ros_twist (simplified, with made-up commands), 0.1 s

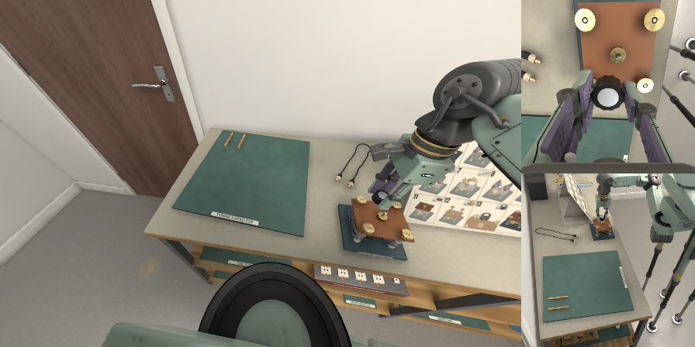R 514 -241 153, 1 0 -100, -100 4 -1, 33. Base. Camera 234 12 494, 67 10 -74, 15 -99 0

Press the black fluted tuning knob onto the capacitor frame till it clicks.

twist: {linear: {x: -0.039, y: -0.069, z: -0.061}, angular: {x: 0.01, y: 0.03, z: 0.00}}
gripper: {position: 0.020}
cmd_vel: {linear: {x: 0.000, y: 0.000}, angular: {z: 0.00}}
